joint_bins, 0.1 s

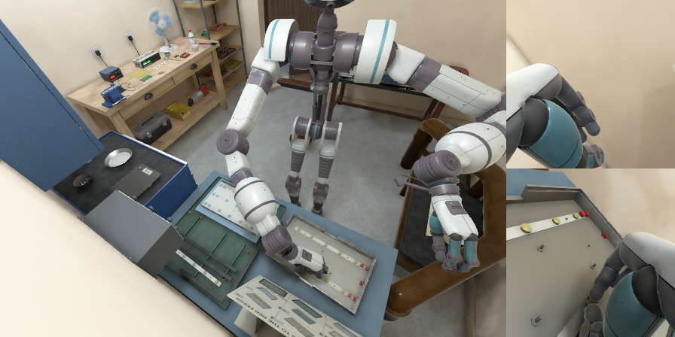R joints 66 13 -80 62 96 -46 -67, 714 153 7, 14 12 -98, -9 99 11, 0, tips 24 47 133, 27 74 135, 9 55 85. L joints 26 72 -24 123 8 -63 73, 664 472 332, 50 20 -84, -79 -29 -54, 14, tips 22 -41 153, 30 -75 155, 6 -76 155. Torso joints 564. Base. Camera 1038 142 992, -59 -33 -74, -38 92 -10

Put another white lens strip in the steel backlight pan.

127 127 129 125 129 128 126 0 128 128 128 128 128 128 128 128 128 128 128 128 128 128 128 128 31 128 128 128 128 128 128 128 128 128 128 128 128 128
